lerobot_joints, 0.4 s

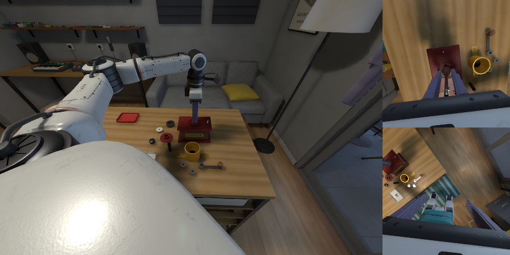R joints 153 10 -116 75 -28 99 -125, 370 -40 435, 0 0 -100, 0 -100 0, 128. L joints 93 65 -90 88 91 -93 -21, 481 415 122, 0 0 -100, -69 -72 0, 32. Torso joints 391. Base. Head 47 42. Camera 127 61 507, 51 54 -67, 73 -68 0
{"right_j1.pos": 153.4, "right_j2.pos": 9.7, "right_j3.pos": -116.2, "right_j4.pos": 75.4, "right_j5.pos": -28.3, "right_j6.pos": 99.4, "right_j7.pos": -124.5, "right_grip.pos": 100, "left_j1.pos": 93.5, "left_j2.pos": 65.1, "left_j3.pos": -90.1, "left_j4.pos": 88.1, "left_j5.pos": 91.5, "left_j6.pos": -93.3, "left_j7.pos": -20.9, "left_grip.pos": 25, "t1.pos": 391.0, "forward.pos": 0.0, "left.pos": 0.0, "turn_left.pos": 0.0, "pan.pos": 47.0, "tilt.pos": 42.0}

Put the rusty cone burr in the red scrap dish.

{"right_j1.pos": 153.4, "right_j2.pos": 9.7, "right_j3.pos": -116.2, "right_j4.pos": 75.3, "right_j5.pos": -28.3, "right_j6.pos": 99.4, "right_j7.pos": -124.5, "right_grip.pos": 100, "left_j1.pos": 93.3, "left_j2.pos": 65.2, "left_j3.pos": -90.1, "left_j4.pos": 88.1, "left_j5.pos": 91.4, "left_j6.pos": -93.0, "left_j7.pos": -21.0, "left_grip.pos": 0, "t1.pos": 390.9, "forward.pos": 0.0, "left.pos": 0.0, "turn_left.pos": 0.0, "pan.pos": 47.0, "tilt.pos": 42.0}
